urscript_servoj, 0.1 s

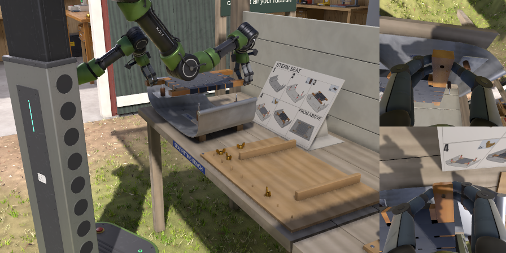R joints 17 31 80 37 -93 105, 683 -345 954, 15 -8 -99, -47 -88 0, 30, tips 0 -23 144, 12 24 146, -12 24 146. L joints -42 1 122 -46 -108 -89, 445 9 955, 30 -16 -94, 47 88 0, 30, tips 0 22 144, 12 -24 146, -12 -25 146. Torso joints 646. Base. Camera -874 -1185 1401, 75 56 -36, 59 -81 -2
servoj([0.3040, 0.5423, 1.4016, 0.6531, -1.6147, 1.8329]) # right
rq_move(195) # right
set_thumb([0.000, -0.023, 0.144]) # right
set_index([0.012, 0.024, 0.146]) # right
set_middle([-0.012, 0.024, 0.146]) # right
servoj([-0.7369, 0.0170, 2.1206, -0.8093, -1.8799, -1.5558]) # left
rq_move(195) # left
set_thumb([0.000, 0.022, 0.144]) # left
set_index([0.012, -0.024, 0.146]) # left
set_middle([-0.012, -0.025, 0.146]) # left
set_torso([0.646])
set_base([0.000, 0.000, 0.0000])

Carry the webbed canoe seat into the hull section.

servoj([0.3124, 0.5150, 1.3178, 0.6541, -1.5271, 1.7667]) # right
rq_move(225) # right
set_thumb([0.000, 0.003, 0.134]) # right
set_index([0.012, -0.002, 0.136]) # right
set_middle([-0.012, 0.002, 0.138]) # right
servoj([-0.7426, -0.0238, 2.0289, -0.7836, -1.7863, -1.4611]) # left
rq_move(225) # left
set_thumb([0.000, -0.004, 0.133]) # left
set_index([0.012, -0.001, 0.138]) # left
set_middle([-0.012, 0.000, 0.136]) # left
set_base([0.000, 0.000, 0.0005])
